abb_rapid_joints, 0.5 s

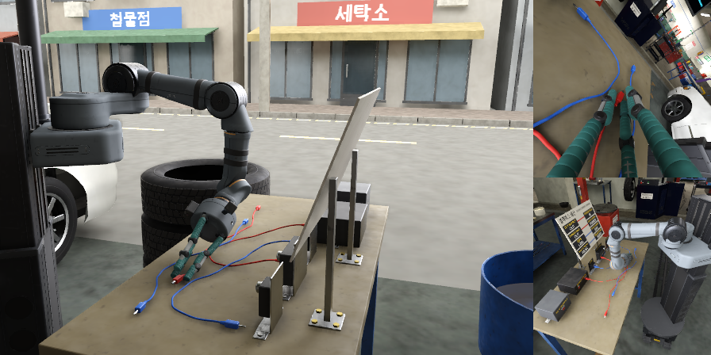R joints -39 74 91 93 115 -77 116, 263 -280 21, -58 -70 -42, -26 -32 91, 23. Torso joints 860. Base. Camera 154 -1252 461, 29 93 -23, 95 -30 1
MoveAbsJ [-39.4,73.6,90.7,93.5,114.8,-76.9,116.3], vmax, fine, tool0;
g_MoveTo 22.6;
Set_torso [859.8];
Set_base [0.0,0.0,0.0];

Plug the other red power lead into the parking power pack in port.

MoveAbsJ [-39.3,73.8,90.8,93.6,114.2,-76.3,116.2], vmax, fine, tool0;
g_MoveTo 0.0;
Set_base [-0.1,-0.1,0.0];
